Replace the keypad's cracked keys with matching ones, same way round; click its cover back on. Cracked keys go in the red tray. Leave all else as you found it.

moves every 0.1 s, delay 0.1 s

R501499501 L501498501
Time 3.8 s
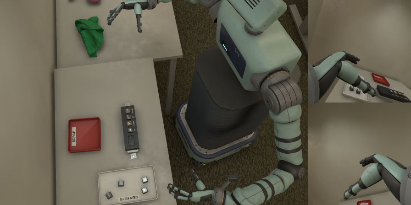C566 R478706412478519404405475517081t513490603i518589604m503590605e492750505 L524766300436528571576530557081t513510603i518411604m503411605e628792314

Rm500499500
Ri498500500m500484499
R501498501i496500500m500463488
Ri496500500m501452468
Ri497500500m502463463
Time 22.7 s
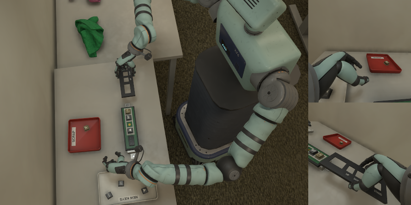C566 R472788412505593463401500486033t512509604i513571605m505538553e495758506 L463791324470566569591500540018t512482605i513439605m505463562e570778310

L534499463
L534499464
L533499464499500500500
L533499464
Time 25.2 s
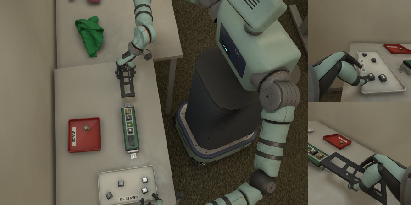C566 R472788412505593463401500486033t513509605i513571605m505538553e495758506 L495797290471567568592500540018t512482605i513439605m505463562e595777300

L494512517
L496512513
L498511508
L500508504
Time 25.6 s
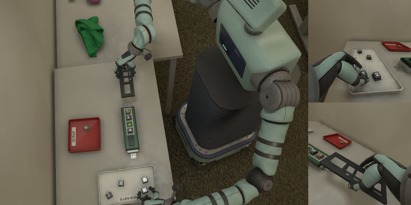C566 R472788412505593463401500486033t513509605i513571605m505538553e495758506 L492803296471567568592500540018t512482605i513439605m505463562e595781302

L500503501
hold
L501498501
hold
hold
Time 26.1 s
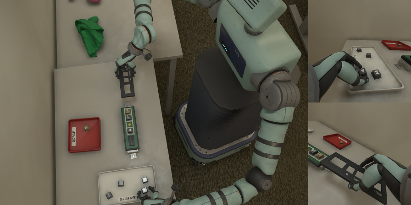C566 R472788412505593463401500486033t513509605i513571605m505538553e495758506 L492804296471567568592500540018t512482605i513439605m505463562e595782303

hold
Lt500495500i500505500
hold
Lt500495500i500505500
Lt500495500i500506500
Lt500496500i500505500
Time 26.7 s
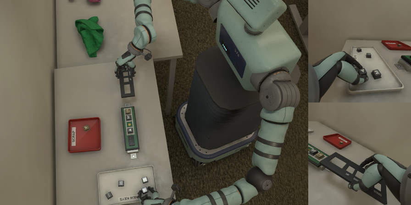C566 R472788412505593463401500486033t513509605i513571605m505538553e495758506 L492804296471567568592500540011t513477605i513444606m505463562e595782303

Lt500496500i500506500
Lt500499500i500502500
Lt501495498i501506498m500500499
Lt501491497i502509496m500500497
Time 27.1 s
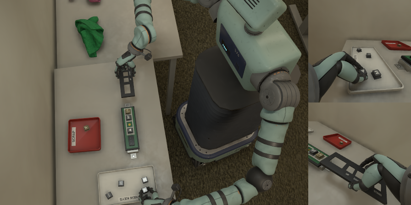C566 R472788412505593463401500486033t513509605i513571605m505538553e495758506 L492804296470567568592500540008t513476605i513447606m505463562e595782303

Lt501489496i502511496
Rt501526495 L501495501t501489497m500500497
L501490501m500500497
L500481502500501500500
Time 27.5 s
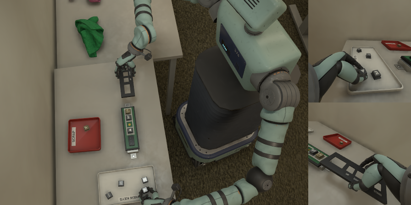C566 R472788412505593463401500486033t513509605i513571605m505538553e495758506 L492803296470567568592500540006t513474604i513449605m505463559e595781303

L500470504500502500500m500500497
L497467513500503500500
L493472528500504500500
L491481540500505500500m500500498
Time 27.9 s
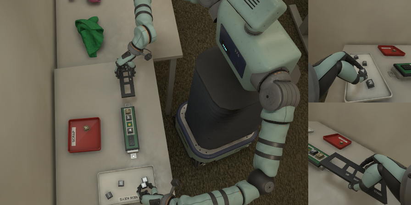C566 R472788411505593463401500486033t512509604i513571605m505538553e495758506 L491792300473567569593500537006t513474604i513449605m505463556e594777300

L489490547501506500500e487506506
L487496549501506500500
L487498549500505501500m500500498
L488497550500506501500
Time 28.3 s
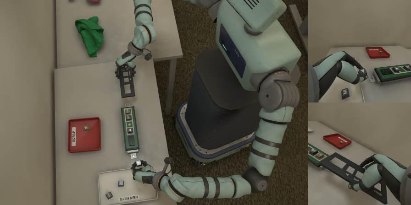C566 R472788412505593463401500486033t512509604i513571605m505538553e495758506 L486788321479567571596500529006t513474604i513449605m505463554e590778301

L488497550500506500500
L488497549500505500500
L488498549500505500500
L488499548500506500500e476507518
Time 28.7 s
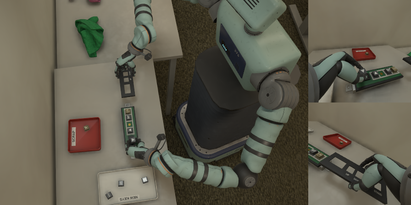C566 R472788412505593463401500486033t512509604i513571605m505538553e495758506 L480788346486567572598500520006t513474604i513449605m506463553e579780307

L489500545501506500500
L492505534501504500500
L497513516
L501515504
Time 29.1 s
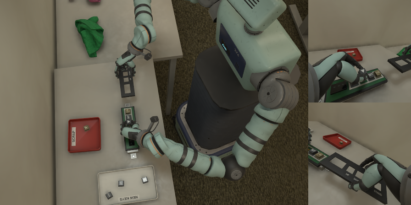C566 R471788412505593463401500486033t512509604i513571605m505538553e495758506 L476792360490567574599499514006t513474604i513449605m506463553e573784313

L502510500500500501500
L501504499
hold
hold
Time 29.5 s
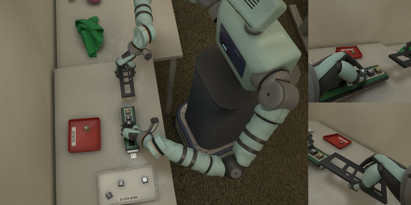C566 R472788412505593463401500486033t512509604i513571605m505538553e495758506 L476795360490567574599500513006t513474604i513449605m506463553e574785314

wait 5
L502499500
hold
hold
L501498500
hold
hold
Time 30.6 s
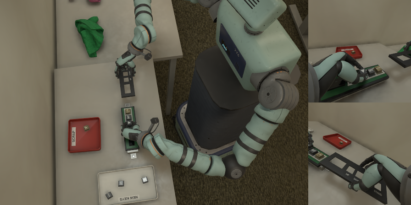C566 R472788412505593463401500486033t512509604i513571605m505538553e495758506 L476795360490567574599500513006t513474604i513449605m506463553e574785314

L501500500500499500500
L501502500500498500500
L501503501
L501503501
L501502500
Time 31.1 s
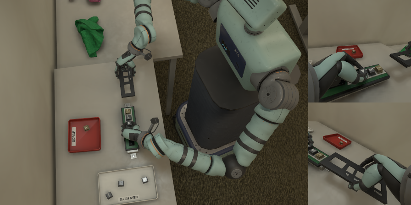C566 R472788412505593463401500486033t512509604i513571605m505538553e495758506 L476796360489567573599500515006t513474604i513449605m506463553e574786315

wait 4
L501499500
hold
hold
hold
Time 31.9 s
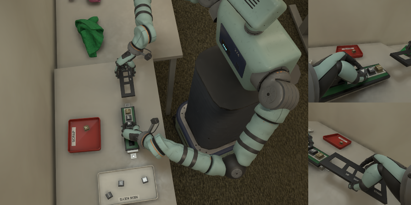C566 R472788412505593463401500486033t512509604i513571605m505538553e495758506 L476797360489567573599500515006t514475604i514449605m506463553e574786315

L501498500
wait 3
Lt500492498i501507498
Lt500498500i500502500
Lt500501500i500499500
Lt500502500i500499500
Lt500502500i500498500
Lt500502500i500498500
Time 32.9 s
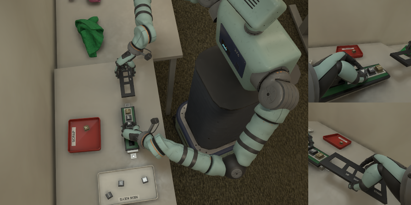C566 R472788412505593463401500486033t512509604i513571605m505538553e495758506 L476796360489567573599500515009t513476605i513447605m506463553e574786315

Lt500505500i500493500m500500502
Lm500500505
Lm500501506
Lm500501506
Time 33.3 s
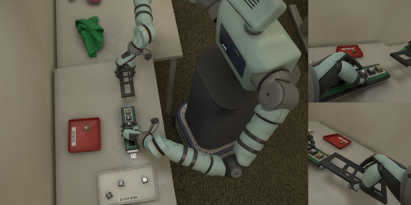C566 R472788412505593463401500486033t512509604i513571605m505538553e495758506 L476796360489567573599500515016t513481604i513441605m506463556e574786315

Lm500500505
hold
hold
L501495500
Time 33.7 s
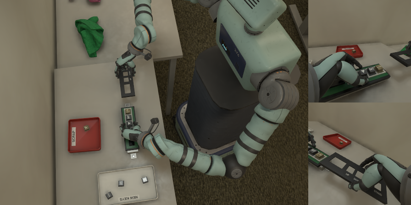C566 R472788412505593463401500486033t512509604i513571605m505538553e495758506 L476796360489567573599500515017t513482604i513440605m506464561e574786315

L500490502
L500485509
L499484517
L497490526500501500500
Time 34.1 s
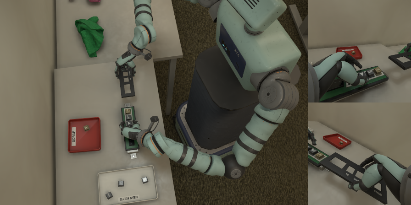C566 R472788412505593463401500486033t512509604i513571605m505538553e495758506 L476792363489567573599500515017t513482604i513440605m506463562e572784315

L497499530
L498506523500501500500
L500511512
L501511504
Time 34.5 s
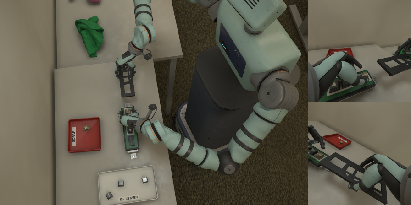C566 R471788412505593463401500486033t512509604i513571605m505538553e495758506 L474793373490567573599500514018t513482604i513440605m506463562e569786318

L501508501
L501504500
hold
L502499500
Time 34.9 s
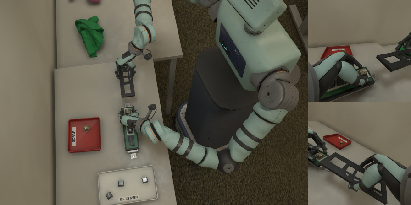C566 R472788412505593463401500486033t512509604i513571605m505538553e495758506 L474797374490567574599500514018t513482604i513440605m506463562e569788320

hold
Lt500496500i500503500
Lt500495500i500505500
Lt500495500
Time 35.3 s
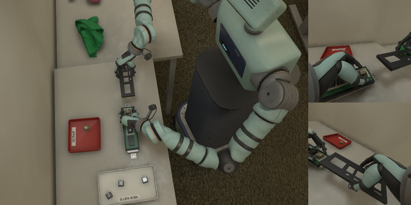C566 R472788412505593463401500486033t512509604i513571605m505538553e495758506 L474797374490567574599500514015t513480604i513441605m506463562e570788320

Lt500496500i500505500
Lt500496500i500505500
Lt500496500i500505500
Lt499496500i499501500
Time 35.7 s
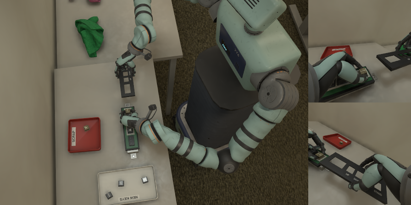C566 R472788412505593463401500486033t512509604i513571605m505538553e495758506 L474797374490567574599500514008t513475605i513446606m506463562e569788320

Lt500499500i500503499
Lt500495499i501507498
Lt501491497i502512496m500500497
L501497500t501489497i502514496
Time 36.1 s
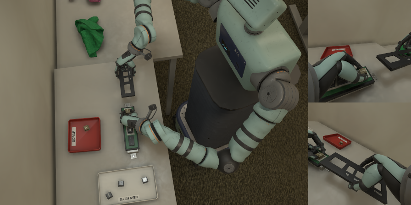C566 R472788412505593463401500486033t512509604i513571605m505538553e495758506 L474797374490567574599500514008t513475605i513446606m506463562e569788320

L501493500
L500486500m500500497
L497476497500499500500t500490497i501510497
L491472494500498500500t500493498i501507498m500500497
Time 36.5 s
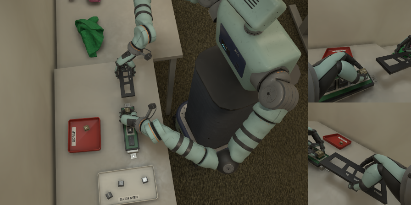C566 R472788412505593463401500486033t512509604i513571605m505538553e495758506 L473791373489567574599500515006t513474605i513449605m506463558e567785319

L478482487501496501500t500495499i501506499
L466494479501493501500m500500498
L461501476501492500500t501494498i501507498m500500499
L460505476501491501500t501492498
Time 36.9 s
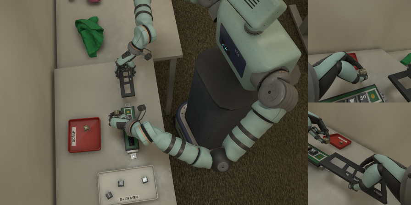C566 R471788412505593463401500486033t512509604i513571605m505538553e495758506 L459787365483566573597499523007t513475605i513448606m506463555e559779321

L461507476500491501500t501491497i501508497m500500499
L461507476500491501500t501490497i501509497m500499498
L461507476501491501500t501489497i501510497
L463509478500492501500t501488497i501512496
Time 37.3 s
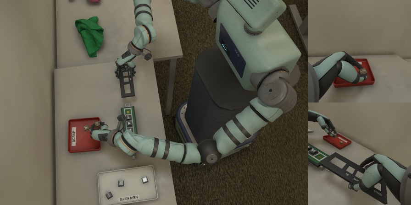C566 R472788412505593463401500486033t512509604i513571605m505538553e495758506 L441791355474564572594499534006t513474604i513449606m506462554e548772328

L474517484500493501500m500500499
L486525491i502512496
L495524496
L501519499499498500500
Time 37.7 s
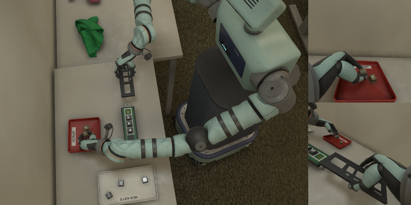C566 R471788412505593463401500486033t512509604i513571605m505538553e495758506 L432801350470564571592500540006t513474605i513449606m506462553e541767337

L502511500
L502506500t501490497i502510497
Lt500494498i501507498
L503499501t500495499i501506499m500500501
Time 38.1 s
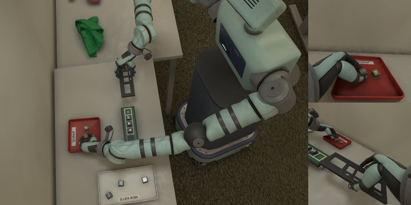C566 R472788412505593463401500486033t512509604i513571605m505538553e495758506 L432805350469564570591500541006t513474605i513448606m506462553e540766339

Lm500500502
Li501506498
Lt500496499i500504499
Lt500499500i500501500m500500499
Lt500501500i500499500
Lt500502500i500499500
Lt500502500i500498500
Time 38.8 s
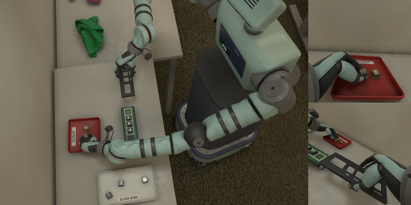C566 R472788412505593463401500486033t512509604i513571605m505538553e495758506 L432805350469564570591500541009t513476605i513447606m506462554e540767339

Lt500503500i500497500
Lt500506500i500493500m500500501
Lt500509499i500493499m500499503
Lt500506499i500495499m500500505
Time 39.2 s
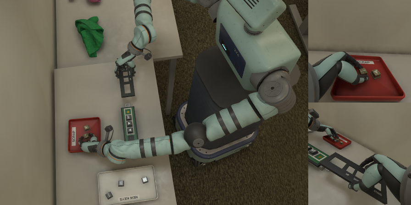C566 R471788412505593463401500486033t512509604i513571605m505538553e495758506 L432805350469564570591500541015t513480605i513442606m506462554e540767339

Lt500502500m499500505
L503496500t500499500m499500504
L503491500500499500500m500501504
L503484499500497500500i500501500m500501503
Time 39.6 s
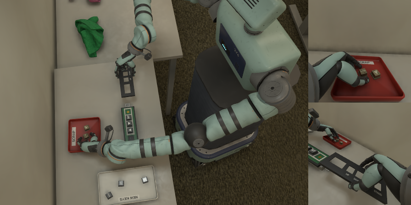C566 R471788412505593463401500486033t512509604i513571605m505538553e495758506 L432804350468564570591500541020t513483604i513439605m505463560e540767338

L506473497500492500500
L510467494500487500500
L518475485500480500500
L525486476501474500500e526525484
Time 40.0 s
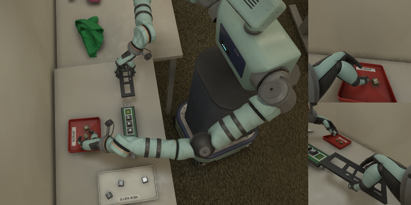C566 R471788412505593463401500486033t512509604i513571605m505538553e495758506 L434794347458565563583500555019t513483604i513439605m505463562e545770331

L528493471501471500500
L528497468500469500500
L527499468500469500500
L527500468500469500500
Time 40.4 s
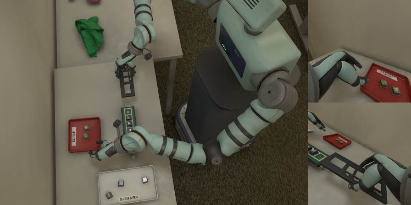C566 R472788412505593463401500486033t512509604i513571605m505538553e495758506 L446791333435565539551500586018t513483604i513440605m505463562e557782326

L527500470500469499500
L526500471500469499500
L524501471500469499500e497507519
L523502472500469499500e493503518
